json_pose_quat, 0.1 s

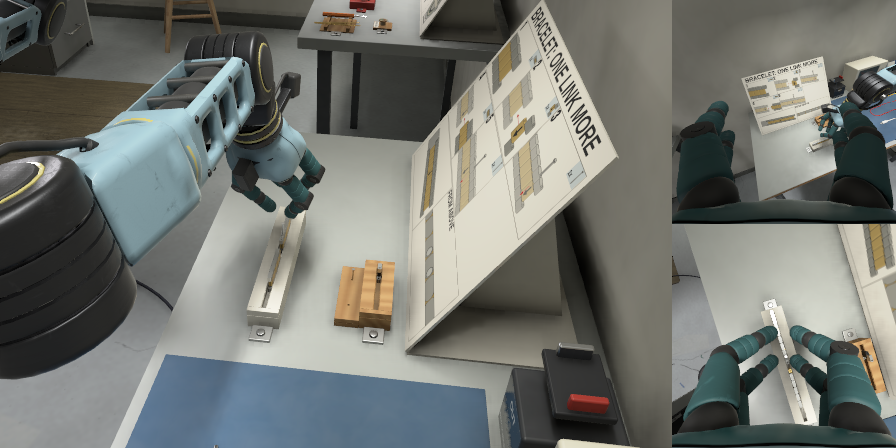R 485 99 91, 23 38 -89, 87 -50 1, 12, tips 19 -14 131, 19 14 131, -19 14 131, -19 -14 131. L 386 309 393, 84 -46 -30, -51 -85 -15, 112, tips 19 66 131, 19 -66 131, -19 -66 131, -19 66 131. Base. Camera 461 -543 527, 11 79 -60, 99 -11 3
{"right": {"position": [0.485, 0.099, 0.091], "rotation": [0.111, -0.842, -0.489, -0.201], "gripper": 0.012, "thumb": [0.019, -0.014, 0.131], "index": [0.019, 0.014, 0.131], "middle": [-0.019, 0.014, 0.131], "ring": [-0.019, -0.014, 0.131]}, "left": {"position": [0.386, 0.309, 0.393], "rotation": [0.102, 0.762, -0.258, 0.585], "gripper": 0.112, "thumb": [0.019, 0.066, 0.131], "index": [0.019, -0.066, 0.131], "middle": [-0.019, -0.066, 0.131], "ring": [-0.019, 0.066, 0.131]}, "base": [0.000, 0.000, 0.000]}

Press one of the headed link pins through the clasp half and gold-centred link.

{"right": {"position": [0.486, 0.096, 0.093], "rotation": [0.117, -0.872, -0.398, -0.260], "middle": [-0.019, 0.015, 0.131]}, "left": {"rotation": [0.101, 0.762, -0.258, 0.585]}}
